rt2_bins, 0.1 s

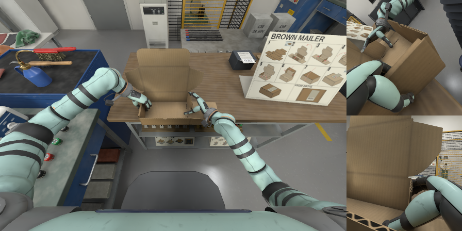R 492 -70 886, 31 77 -56, 88 -2 47, 81, tips 26 -5 104, 16 99 98, 3 88 105. L 467 148 882, -1 1 -100, 1 100 1, 7, tips 13 -32 102, 18 -51 105, 4 -52 104. Base. Head 0 50. Camera 132 1 1353, 53 0 -85, 0 -100 0

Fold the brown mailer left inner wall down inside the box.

0 128 128 128 128 128 128 0 128 128 128 128 128 128 128 128 128 128 128 128 128 128 128 255 128 125 127 128 129 127 128 131 127 128 128 128 128 128
